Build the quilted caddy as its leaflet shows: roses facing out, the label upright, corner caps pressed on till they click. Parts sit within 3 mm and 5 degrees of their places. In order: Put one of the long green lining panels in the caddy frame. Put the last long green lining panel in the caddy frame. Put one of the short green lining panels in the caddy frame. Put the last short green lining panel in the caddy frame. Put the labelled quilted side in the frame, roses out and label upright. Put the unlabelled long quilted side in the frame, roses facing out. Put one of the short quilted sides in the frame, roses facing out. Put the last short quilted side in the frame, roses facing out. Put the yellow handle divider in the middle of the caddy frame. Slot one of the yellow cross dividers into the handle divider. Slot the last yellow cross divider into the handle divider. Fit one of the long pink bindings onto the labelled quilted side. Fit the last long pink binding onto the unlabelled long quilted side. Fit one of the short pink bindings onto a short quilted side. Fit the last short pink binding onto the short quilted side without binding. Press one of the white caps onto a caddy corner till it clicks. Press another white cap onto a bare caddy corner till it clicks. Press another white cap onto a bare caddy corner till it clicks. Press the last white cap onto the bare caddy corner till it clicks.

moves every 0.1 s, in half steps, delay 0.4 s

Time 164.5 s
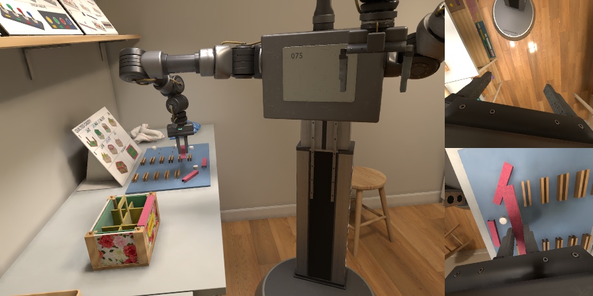C521 R447625571500600501401500488020e424524520 L581542426500600500591500459110e644463413

R461476386
R461476386500502500500
R463476384
R461476386498502501500
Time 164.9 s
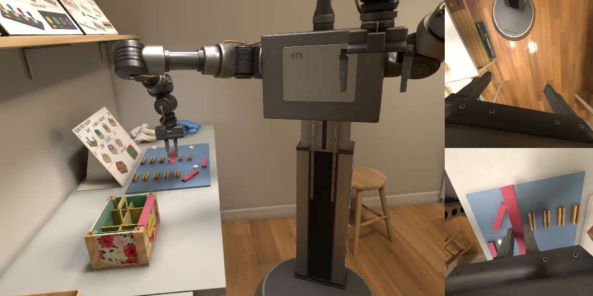C521 R439620548500600500401500490020e432517495 L581542426500600500591500459110e644463413

R462476388
R462478388e565470439
R461478386500502500500e561474449
R461476386e555474458
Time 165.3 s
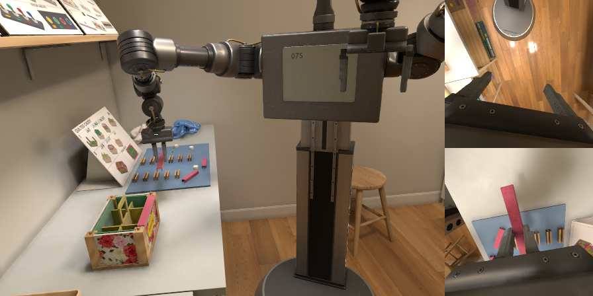C521 R432616526500600500400500491020e446512475 L582542426500600500591500459110e644463413

R462476388500502500500e550478464
R463476386498502501500e539484475
R461476386e532484481
R461476386498502501500e524486488
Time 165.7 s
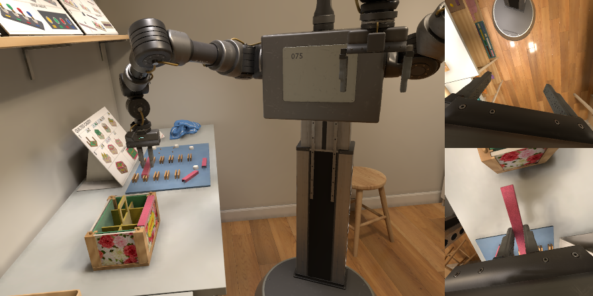C521 R425612507500600500400500492020e455507466 L582542426500600500591500459110e644463413

R462476388e513490494
R461476386e508492498
R462478388501502502500e497498503
R466484397
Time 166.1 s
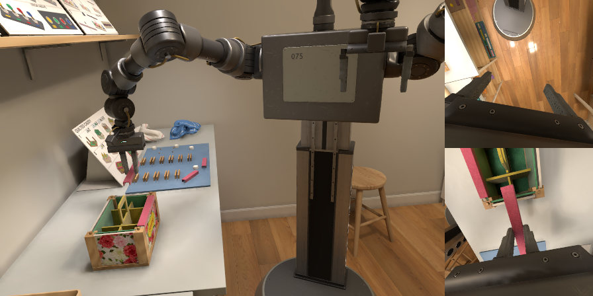C521 R417607482500600500400500494020e464503460 L582542426500600500591500459110e644463413

R469496409
R478508431498500501500
R485520459
R493520483
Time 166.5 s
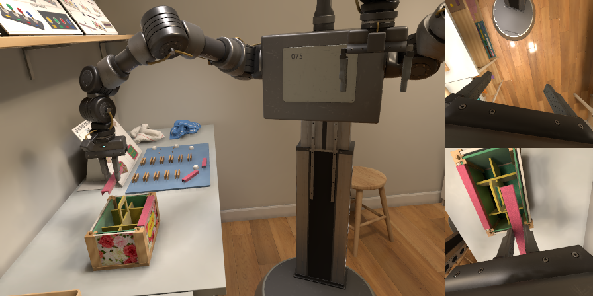C521 R409602460500600501400500495020e464503460 L582542426500600500591500459110e644463413

R499514496
hold
hold
hold
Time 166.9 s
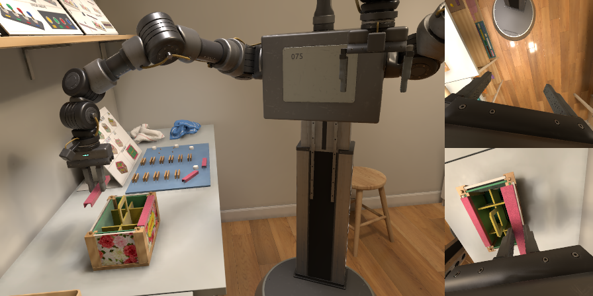C521 R405603448500600500400500496020e461506461 L581542426500600500591500459110e644463413

R500520500
R500542500
R498560501
R498560501
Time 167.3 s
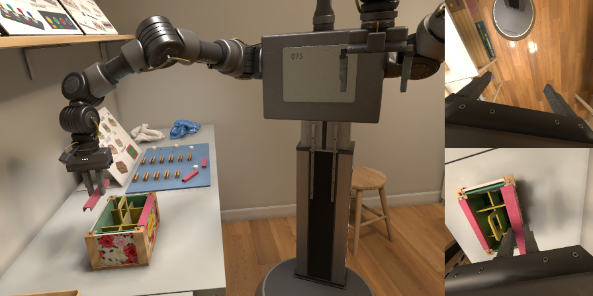C521 R405605448500600500400500496020e461508461 L582542426500600500591500459110e644463413

R498548501e493546496
R502534499
R502520499
R502516499
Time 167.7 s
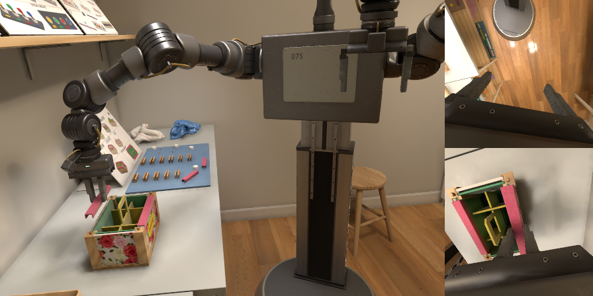C521 R405613448500600500400500496020e459515461 L582542426500600500591500459110e644463413

R500514500
R498516501
hold
R500504500
